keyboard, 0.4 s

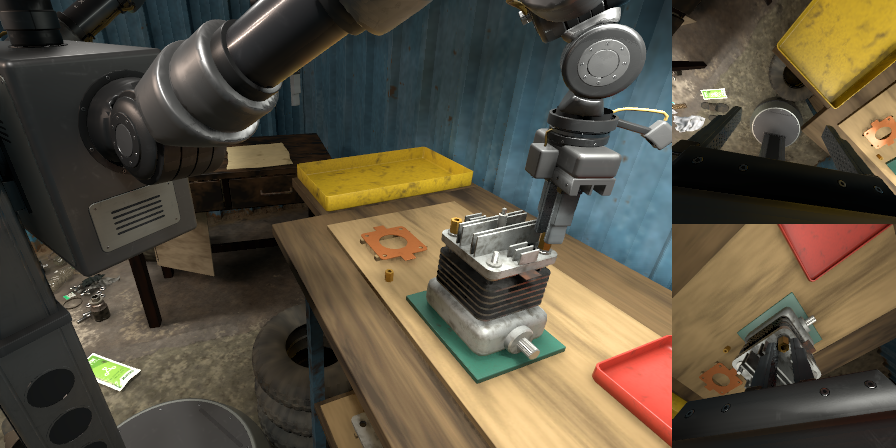R 283 256 452, 0 100 0, -1 0 -100, 19. L -148 195 1023, 0 100 0, 79 0 -61, 110. Camera 1297, 0 48 88, 100 0 0

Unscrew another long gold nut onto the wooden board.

R> f2 w1 x19
